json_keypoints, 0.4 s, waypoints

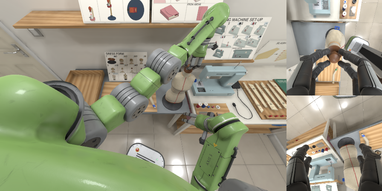R 371 -182 1101, 37 0 -93, 0 100 0, 126, tips 18 -74 147, 18 74 147, -18 74 147, -18 -74 147. L 652 -45 1221, -1 0 -100, -92 -40 1, 21, tips 18 18 147, 18 -18 146, -18 -18 147, -18 18 147. Base. Camera 96 26 1660, 48 21 -85, 40 -92 0
{"right": {"points": [326.0, -182.0, 1211.9, 371.0, -254.7, 1100.5, 370.9, -108.6, 1100.9], "thumb": [18.4, -73.9, 146.7], "index": [18.4, 73.7, 146.7], "middle": [-18.4, 73.7, 146.7], "ring": [-18.4, -73.7, 146.7]}, "left": {"points": [652.4, -45.1, 1341.3, 633.0, -53.4, 1221.4, 670.3, -37.2, 1221.2], "thumb": [18.4, 18.2, 146.8], "index": [18.4, -18.5, 146.5], "middle": [-18.4, -18.2, 146.9], "ring": [-18.4, 18.1, 146.5]}, "base": [0.0, 0.0, 0.000]}

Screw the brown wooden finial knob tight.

{"right": {"points": [325.8, -182.0, 1211.9, 370.8, -254.7, 1100.4, 370.8, -108.6, 1100.9], "thumb": [18.4, -73.8, 146.7], "index": [18.4, 73.6, 146.7], "middle": [-18.4, 73.6, 146.7], "ring": [-18.4, -73.6, 146.7]}, "left": {"points": [651.6, -44.9, 1340.9, 648.2, -58.1, 1220.9, 655.4, -31.8, 1220.9], "thumb": [18.4, 9.7, 146.9], "index": [18.4, -11.5, 146.5], "middle": [-18.4, -10.1, 147.0], "ring": [-18.4, 11.1, 146.6]}, "base": [-0.1, 0.1, 0.000]}
